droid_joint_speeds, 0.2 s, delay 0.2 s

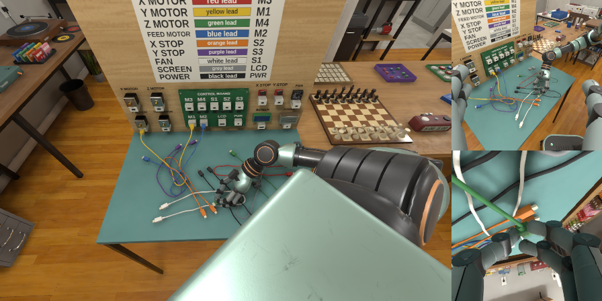R joints -32 55 122 83 -53 -137, 332 -234 55, 20 65 -73, -86 48 19, 2, tips 0 -16 147, 12 8 142, -12 -2 139. L joints -15 146 116 45 66 148, 431 128 495, 0 -96 -29, -100 0 0, 126, tips 0 75 145, 12 -74 147, -12 -74 147. Torso joints 731. Base. Camera 107 -52 687, 45 -42 -78, -68 -73 0

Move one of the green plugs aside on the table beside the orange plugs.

[0.16, -0.38, -0.30, -0.14, -0.49, -0.52, 1.00, 0.000, 0.000, 0.000, 0.000, 0.000, 0.000, 0.000, 0.000, 0.000, 0.00, 0.00, 0.00, 0.00, 0.00, 0.00, 0.00, 0.000, 0.000, 0.000, 0.000, 0.000, 0.000, 0.000, 0.000, 0.000, 0.000, 0.000, 0.000, 0.00]
